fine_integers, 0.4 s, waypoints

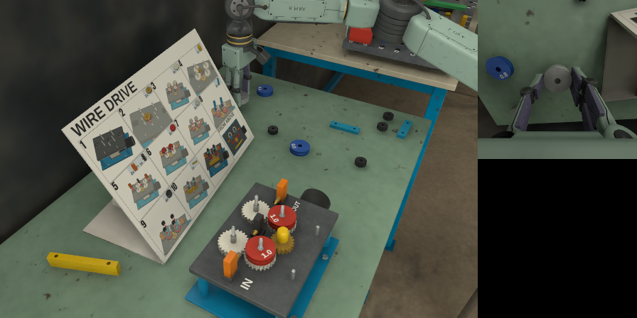R 881 11 876, 0 0 -100, 8 100 0, 47. Base. Camera 402 854 1467, 38 -66 -65, -87 -49 0
88067,1073,87620,1292,31370,-41,4706,0,0,0

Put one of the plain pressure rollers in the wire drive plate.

79518,4188,91734,1152,31388,-26,3766,24,33,1
